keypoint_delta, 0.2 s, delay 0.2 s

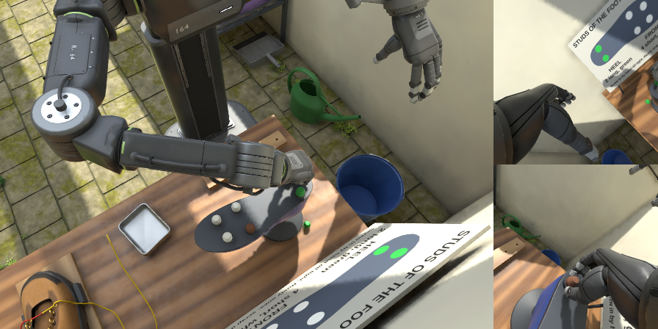R 65 668 297, -1 100 -1, 87 2 50, 16, tips 13 25 104, 19 54 105, 5 53 105, -8 36 47, -18 35 43. L 244 490 404, 0 100 0, -52 0 86, 81, tips 13 10 103, 18 -89 104, 3 -90 105, -11 -90 102, -24 -88 86. Base. Camera 864, -3 90 44, 100 4 0

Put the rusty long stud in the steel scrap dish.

R499499500495500536507500469t500500500i500500499m500500500r500499500l500499501 L500500500 B500500500
